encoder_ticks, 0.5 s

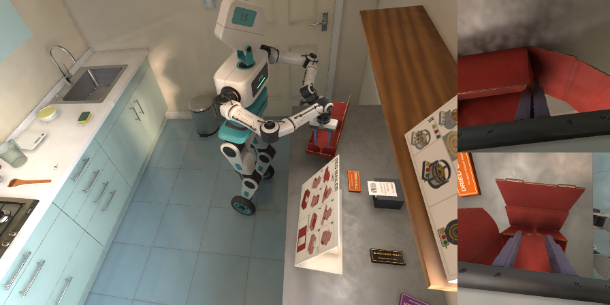R joints 88 22 -89 81 86 -90 -32, 525 -99 84, 3 -2 -100, -100 -1 -3, 53. L joints 65 34 -83 115 33 -87 83, 518 119 34, 58 4 -81, -6 100 0, 3. Torso joints 389. Base. Camera 764 -1188 1279, -43 53 -73, 87 47 -17
3046,2299,1040,2965,3023,1019,1683,53,2788,2439,1099,3356,2419,1057,2992,3,389,0,0,2048

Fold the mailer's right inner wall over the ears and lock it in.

3064,2305,1053,2982,3039,990,1700,54,2787,2438,1099,3357,2418,1057,2992,0,388,0,0,2048
